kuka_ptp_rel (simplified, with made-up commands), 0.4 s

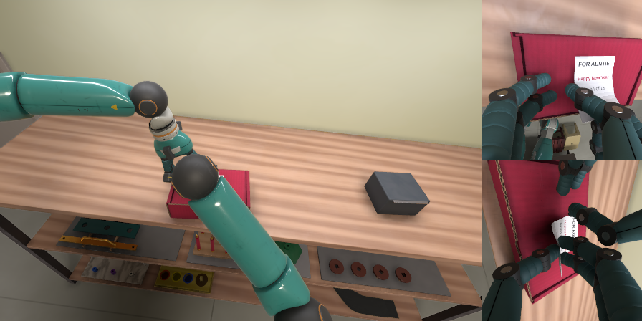R joints 93 8 -37 95 28 -102 40, 551 150 113, 52 30 -80, 69 40 60, 0, tips 0 -10 144, 12 3 145, -12 3 145. L joints 122 80 -89 103 -73 69 -14, 552 218 102, 12 -22 -97, 47 -85 25, 13, tips 0 13 145, 12 -22 150, -12 -13 147. Torso joints 356. Base. Camera 245 -90 578, 64 32 -70, 50 -86 6

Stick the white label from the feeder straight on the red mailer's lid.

R: PTP_REL {A1 -2.36, A2 0.64, A3 -1.56, A4 1.12, A5 -2.28, A6 3.28, A7 0.03}
L: PTP_REL {A1 4.35, A2 -13.77, A3 -3.48, A4 -13.43, A5 0.20, A6 10.41, A7 1.07}
L: GRIP(7.5)
L: SET_index({index_x 0.0, index_y 6.5, index_z -1.5})
L: SET_middle({middle_x 0.0, middle_y 1.1, middle_z -0.6})
